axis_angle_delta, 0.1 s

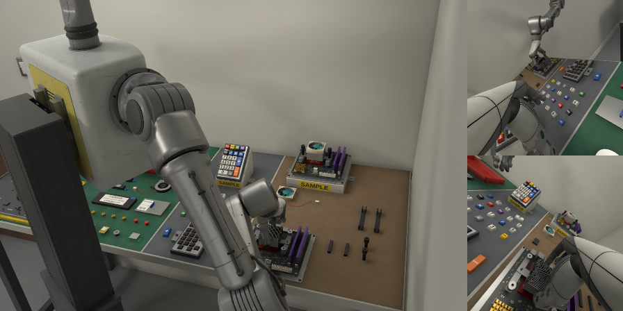R 364 -216 59, 2 0 -100, 89 46 2, 37, tips 12 13 134, 16 83 135, 7 49 67, -11 47 60. L 378 192 133, 0 0 -100, -14 99 0, 104, tips 9 10 133, 25 -112 135, 7 -113 135, -11 -113 131. Base. Camera -307 -903 880, 54 67 -51, 75 -66 -7

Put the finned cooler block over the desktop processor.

right position: 0.0 0.0 0.0; gripper: 4.2; thumb: -0.1 -0.5 0.0; index: 0.0 0.6 0.0; middle: 0.0 0.0 0.2; ring: 0.0 0.0 0.2
left position: 0.0 0.0 0.0
base: 0.0 0.0 0.0
